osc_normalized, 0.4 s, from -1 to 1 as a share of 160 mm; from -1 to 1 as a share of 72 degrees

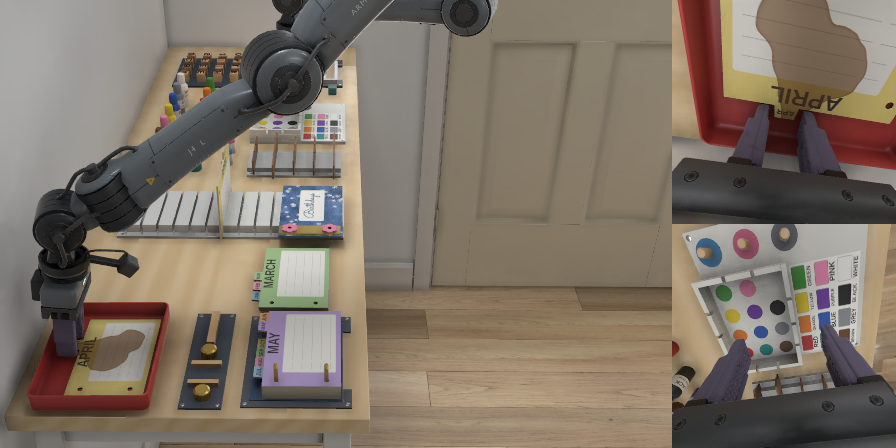R 289 -306 91, 0 4 -100, -100 0 0, 75. L 585 439 18, 9 1 -100, -2 100 1, 33. Base. Camera 184 1458 872, 1 -84 -54, -100 -1 1

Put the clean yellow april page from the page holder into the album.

[0.000, 0.000, 0.000, 0.000, 0.000, 0.000, -0.60, -0.005, -0.009, 0.205, -0.007, -0.014, 0.000, 0.30, 0.000, 0.000, 0.000]
